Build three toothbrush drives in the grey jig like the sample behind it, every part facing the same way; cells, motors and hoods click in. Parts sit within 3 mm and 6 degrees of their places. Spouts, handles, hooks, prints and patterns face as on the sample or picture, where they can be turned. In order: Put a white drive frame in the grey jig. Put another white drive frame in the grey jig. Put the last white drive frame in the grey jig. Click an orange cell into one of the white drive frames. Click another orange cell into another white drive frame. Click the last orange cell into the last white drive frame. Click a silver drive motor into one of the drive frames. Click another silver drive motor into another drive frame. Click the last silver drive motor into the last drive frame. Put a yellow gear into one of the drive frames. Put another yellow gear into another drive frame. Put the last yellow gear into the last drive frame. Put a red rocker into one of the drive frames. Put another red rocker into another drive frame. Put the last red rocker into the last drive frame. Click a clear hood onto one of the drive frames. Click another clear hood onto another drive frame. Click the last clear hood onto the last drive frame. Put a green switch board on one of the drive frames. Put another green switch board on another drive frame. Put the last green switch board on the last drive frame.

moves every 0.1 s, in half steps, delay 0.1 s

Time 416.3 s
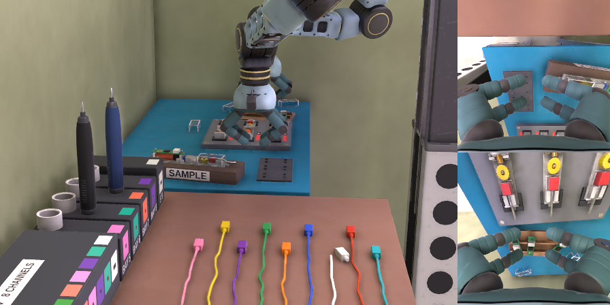C518 R519619733503599515402500520031t519476608i519524609m481524609r481476609e589566752 L511615619500600500401500512021t518518609i519481609m481482609r481518609e532528552

R425508633486534507500
R429516629486534507500
R439520613488530506500
R452520590492524506500
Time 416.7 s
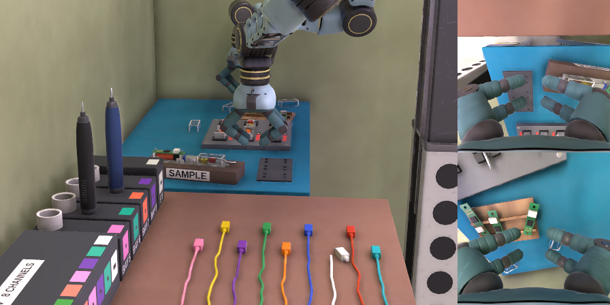C518 R506619756503600504408501540031t519476608i519524609m481524609r481476609e581565756 L511615619500600500401500512021t518518609i519481609m481482609r481518609e532528552

R468522559496516506500
R483524533
R495522512
R500516504
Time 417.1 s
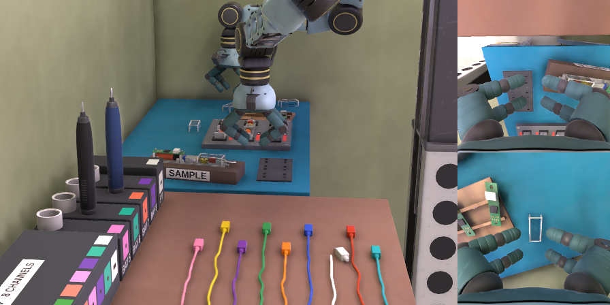C518 R499622769500600500414501550031t519476608i519524609m481524609r481476609e574564758 L510615619500600500401500512021t518518609i519481609m481482609r481518609e532528552

R500510500
hold
hold
hold
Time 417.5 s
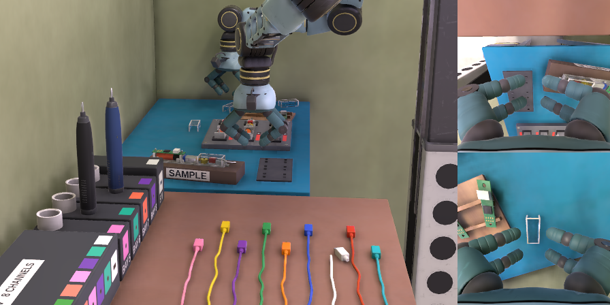C518 R499624769500600500414500550031t519476608i519524609m481524609r481476609e574564757 L511615619500600500401500512021t518518609i519481609m481482609r481518609e532528553

R502510498
R504520498500502500500
R504534498
R502540500
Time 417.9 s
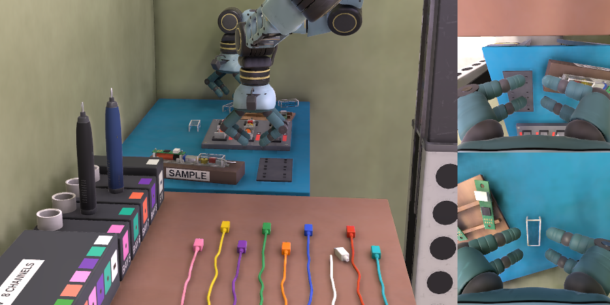C518 R499627769500600500414500551031t519476608i519524609m481524609r481476609e574565757 L511615619500600500401500512021t518518609i519481609m481482609r481518609e532528553

R502534500
R502524500
hold
R502508500
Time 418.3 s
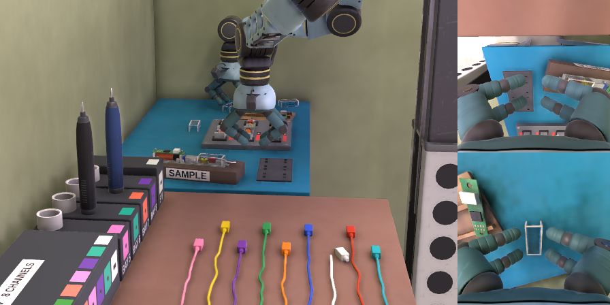C518 R499632769500600500414500551031t519476608i519524609m481524609r481476609e573565756 L511615619500600500401500512021t518518609i519481609m481482609r481518609e532528553

hold
hold
hold
Rt500505500i500495500m500495500r500505500
hold
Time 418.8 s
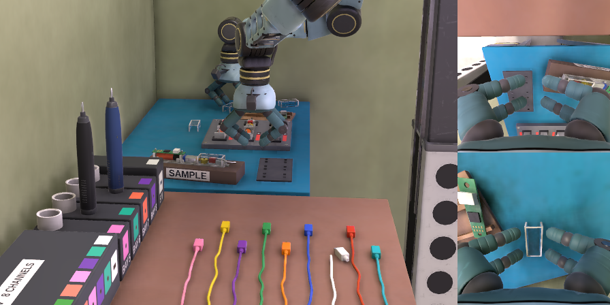C518 R499632769500600500414500551031t519476608i519523609m481524609r481476609e573565756 L511615619500600500401500512021t518518609i519481609m481482609r481518609e532528553

Ri500495500r500505500
Rt500504500i500495500m500495500r500505500
Rt500504500i500495500m500495500r500505500
Rt500504500i500495500r500505500
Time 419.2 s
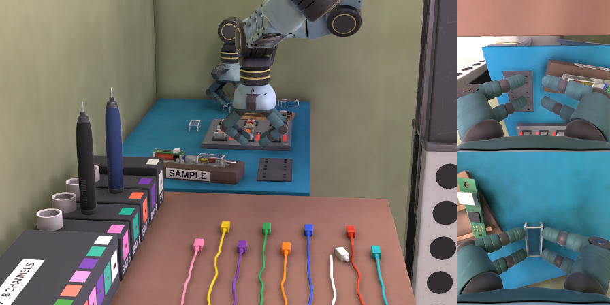C518 R499632769500600500414500551018t519482608i519517609m481518609r481483609e573565756 L511615619500600500401500512021t518518609i519481609m481482609r481518609e532528553

Rt500499500i500501500r500500501
Rt500501499i500498498m500498498r500502498
Rt500503499i500495498m500496498r500504498
Ri500495498
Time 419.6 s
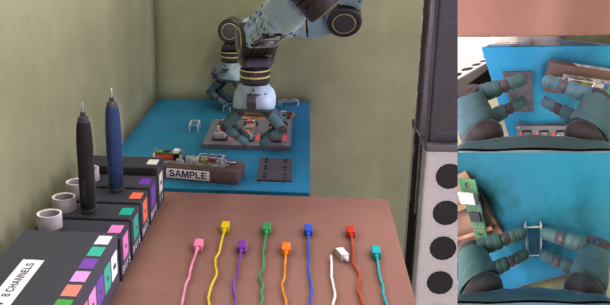C518 R499632769500600500414500551015t519484608i519515608m481515608r481485608e573565756 L511615619500600500401500512021t518518609i519481609m481482609r481518609e532528553

Rm500496498r500504498
Ri500495497m500495497r500505497
Rt500503498i500494497r500506497
Rt500504498m500494497
R502502500i500493496m500493496r500507496
R502496496
R503484486500498498500
R508462464498492500500
R515442437498486500500
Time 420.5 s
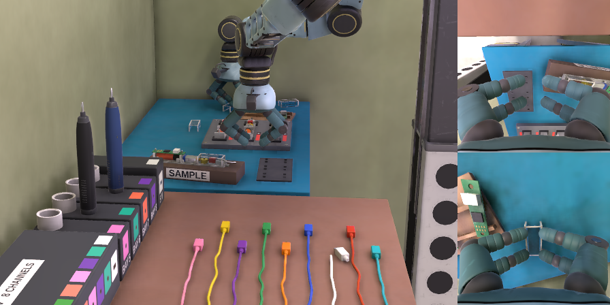C518 R499631768500600500414500551013t519485608i519514608m481515608r481486609e574565756 L511615619500600500401500512021t518518609i519481609m481482609r481518609e532528553

R524442407500480500500
R529452381500476500500
R532472363500472498500
R532488357498470498500
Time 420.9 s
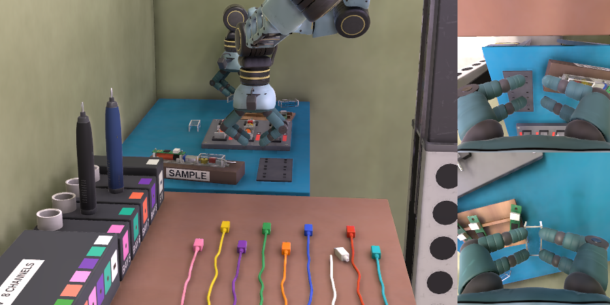C518 R502621754500600500409500542013t519485608i519514608m481515608r481486609e579566754 L511615619500600500401500512021t518518609i519481609m481482609r481518609e532528553

R532504355498468498500
R532512357498468500500
R531516371498472500500
R526518393498478500500
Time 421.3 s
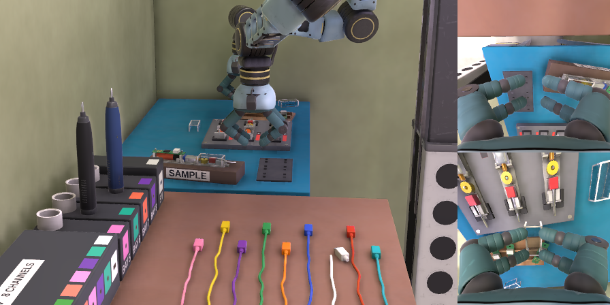C518 R508621726500600500402500522013t519485608i519514608m481515608r481486609e582569746 L511615619500600500401500512021t518518609i519481609m481482609r481518609e532528553

R517518425498484500500
R510518454498490500500
R505514478
R504510492
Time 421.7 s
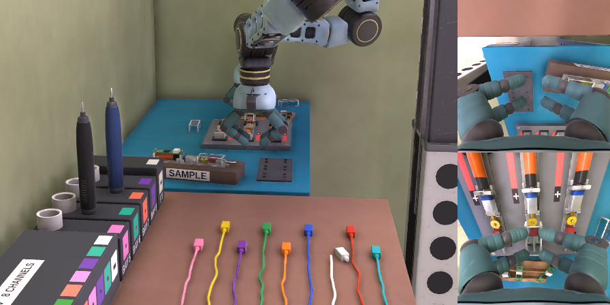C518 R511623714500600500401500513013t519485608i519514608m481515608r481486609e581570743 L511615619500600500401500512021t518518609i519481609m481482609r481518609e532528553

R502506500
hold
R502504502
hold
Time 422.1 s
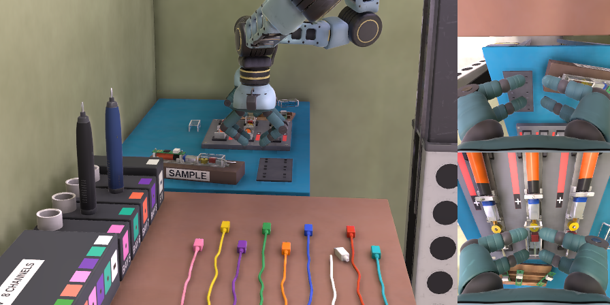C518 R511624712500600500401500512013t519485608i519514608m481515608r481486609e582571742 L511615619500600500401500512021t518518609i519481609m481482609r481518609e532528553

hold
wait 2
R500504504
R498504506
R498506506
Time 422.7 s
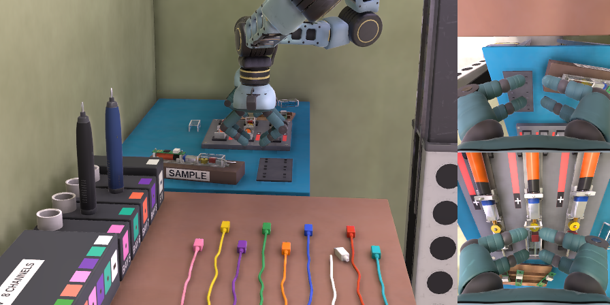C518 R511625713500600500401500512013t519485608i519514608m481515608r481486609e582571743 L511615619500600500401500512021t518518609i519481609m481482609r481518609e532528553

R500508504
R502510502
R502512500
R502514500
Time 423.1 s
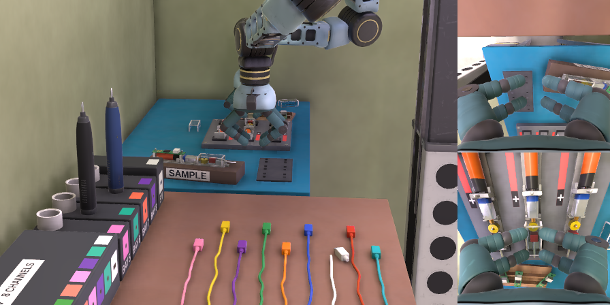C518 R511626713500600500401500512013t519485608i519514608m481515608r481486609e582570743 L511615619500600500401500512021t518518609i519481609m481482609r481518609e532528553

R502514500
hold
hold
hold
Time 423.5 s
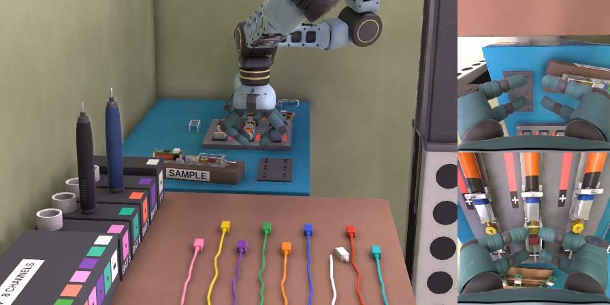C518 R511627713500600500401500512013t519485608i519514608m481515608r481486609e582571743 L511615619500600500401500512021t518518609i519481609m481482609r481518609e532528553

R500508500
R500512500
R502518500
R502526500
R502528500
R502528502
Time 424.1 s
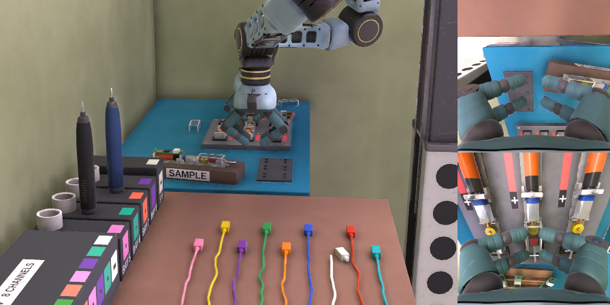C518 R511628713500600500401500512013t519485608i519514608m481515608r481486608e582570742 L511614619500600500401500512021t518518609i519481609m481482609r481518609e532528553

hold
hold
hold
R502518502t500502500i500496499m500496499r500504499
R502510502t500500501i500500501m500500501r500500501
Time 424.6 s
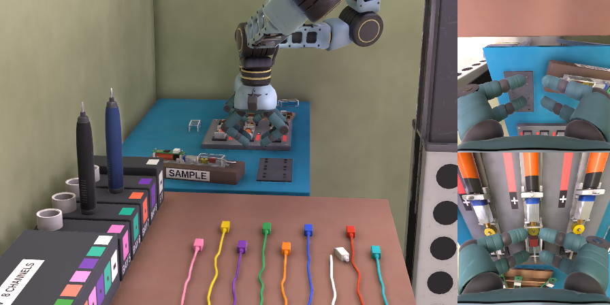C518 R511628713500600499401500512013t519485607i519515607m481515607r481486607e582570743 L511615618500600500401500512021t518518609i519481609m481482609r481518609e532528553

R502502502t500498500i500502500m500502500r500498500
R502498502t500495500i500505500m500505500r500495500
Rt500492501i500508501m500508501r500491501
R502496500t500493501i500508501
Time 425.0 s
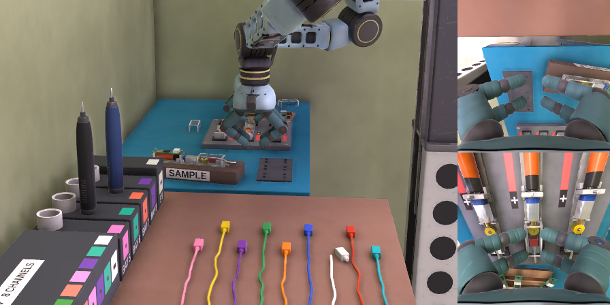C518 R511628713500600500401500512019t519482607i519517607m481518607r481483607e582571743 L510615619500600500401500512021t518518609i519481609m481482609r481518609e532528552

Rt500496501i500505501m500504501r500495501 L502502500
R500500500t500498501m500502501
Ri500501501m500501501r500499501
Rm500501501
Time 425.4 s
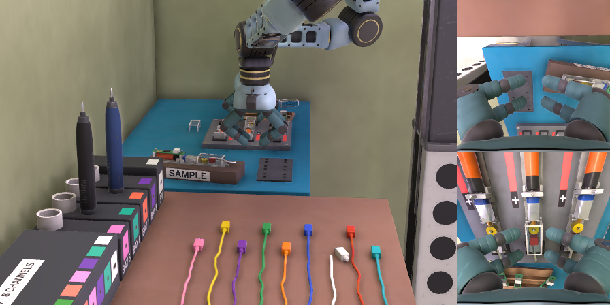C518 R511627713500600500401500512031t519476609i519523608m481523608r481477608e582571743 L511615619500600500401500512021t518518609i519481609m481482609r481518609e532528552

hold
R498498500
R492488502500498502500
R470474505
R438460513500496502500
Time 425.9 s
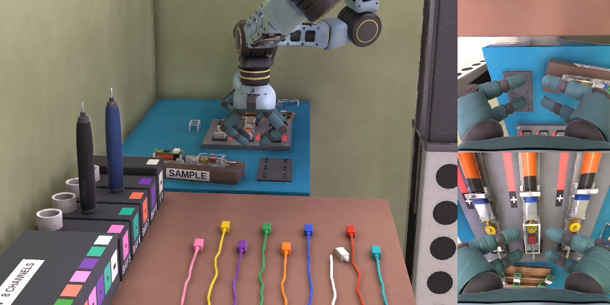C518 R509625714499600500401500511032t519476609i519524609m481524609r481476609e580571743 L511615619500600500401500512021t518518609i519481609m481482609r481518609e532528553

R403460518500496500500
R373474523500494500500
R365492526500494500500
R373506525502494500500
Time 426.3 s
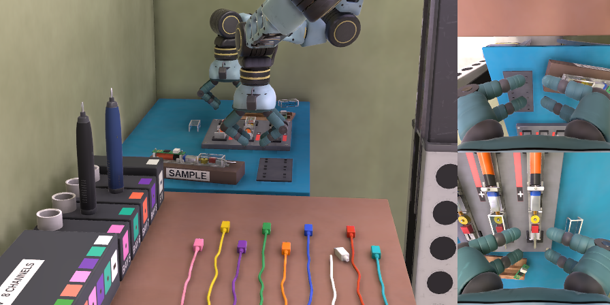C518 R493620717500600500400500509032t519476609i519524609m481524609r481476609e568570741 L511615619500600500401500512021t518518609i519481609m481482609r481518609e532528552

R403514520
R438520513500496502500
R472520507
R492518502
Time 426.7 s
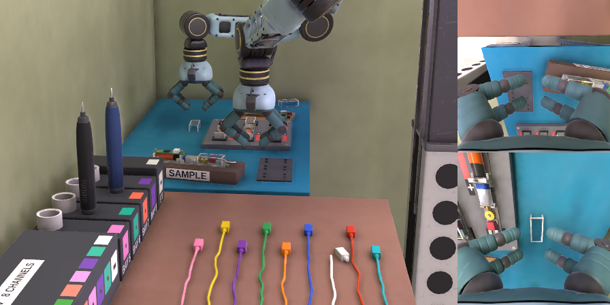C518 R476623720501600500400501506032t519476609i519524609m481524609r481476609e550566738 L510615619500600500401500512021t518518609i519481609m481482609r481518609e532528552

R498514500
hold
hold
hold
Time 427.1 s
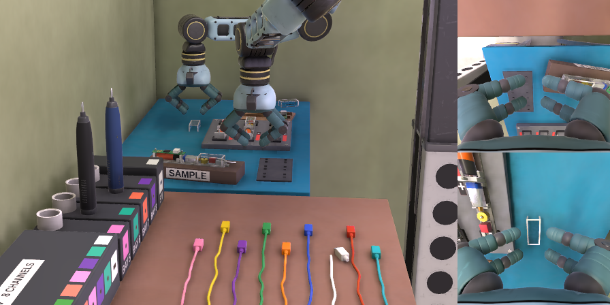C518 R475624720500600500400500506032t519476609i519524609m481524609r481476609e550566738 L511615619500600500401500512021t518518609i519481609m481482609r481518609e532528552

hold
R504510502
R502520502
R502534504500502500500
R502538502
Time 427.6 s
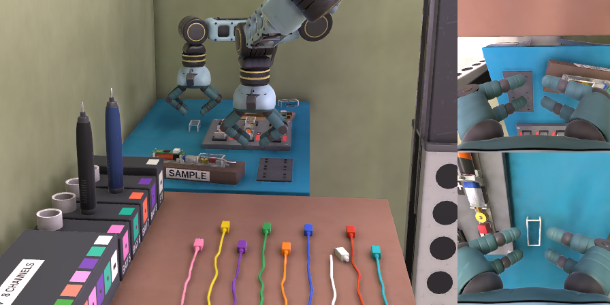C518 R475626720500600500400500506032t519476609i519524609m481524609r481476609e550566738 L511615619500600500401500512021t518518609i519481609m481482609r481518609e532528552

R502534502
R502524502
hold
R502506500
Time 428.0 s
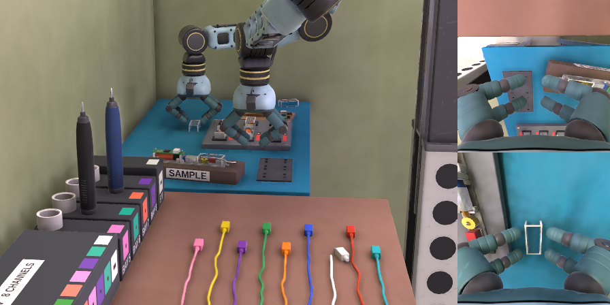C518 R475631720500600500400500507032t519476609i519524609m481524609r481476609e549566737 L510615619500600500401500512021t518518609i519481609m481482609r481518609e532528552

hold
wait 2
Rt500505500i500495500m500495500r500505500
hold
Rt500505500i500495500m500495500r500505500
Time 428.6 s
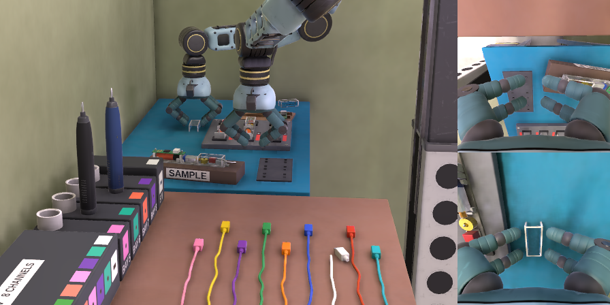C518 R476632720500600500400500507030t519477609i519523609m481523609r481477609e549566737 L510615619500600500401500512021t518518609i519481609m481482609r481518609e532528552

Rt500505500i500495500m500495500r500505500
Rt500505500i500495500m500495500r500505500
Rt500505500i500495500m500495500r500505500
Rt499500500i500500501m500500501r500500501
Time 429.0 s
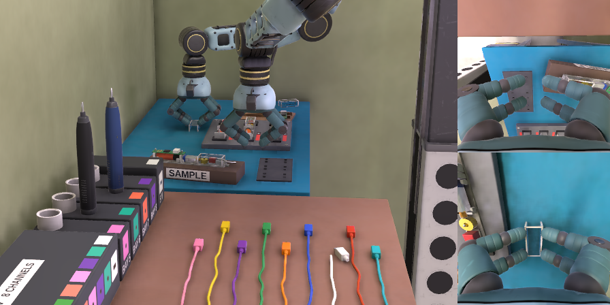C518 R475632720500600500400500507015t519484609i519516609m481516609r481484609e549566737 L511615619500600500401500512021t518518609i519481609m481482609r481518609e532528552

Rt500502499i500497498m500497498r500503498
Rt500503498i500495497m500495497r500505497
Rt500504498i500494497m500494497r500506497
hold
Ri500493496m500493496r500507496
Rt500505497
Ri500492495m500492495r500508495
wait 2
R508496500
R518484497
